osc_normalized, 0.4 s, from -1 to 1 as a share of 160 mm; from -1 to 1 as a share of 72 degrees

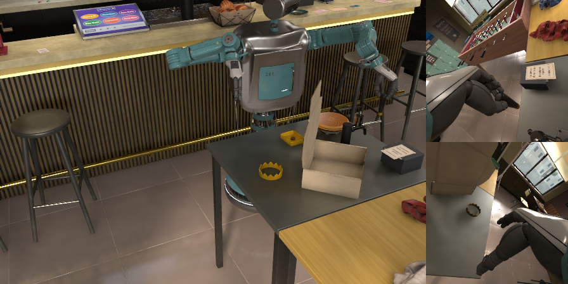R 426 -331 270, 0 0 -100, 97 -26 0, 96, tips 15 -12 123, 21 106 124, 4 106 125. L 667 252 256, 0 -1 -100, -66 -75 0, 20, tips 16 -28 124, 24 -62 125, 6 -64 126. Base. Camera 1997 -938 997, -83 26 -50, 31 95 -3

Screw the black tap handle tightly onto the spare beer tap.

[0.000, 0.000, 0.000, 0.000, 0.000, 0.000, -1.00, 0.000, 0.000, 0.000, 0.000, 0.000, 0.000, 0.000, 0.000, 0.000, -0.310, -0.237, 0.067, -0.002, 0.001, 0.226, 0.91, 0.000, 0.000, 0.000, 0.000, 0.000, 0.000, 0.000, 0.000, 0.000, 0.000, 0.000, 0.000]
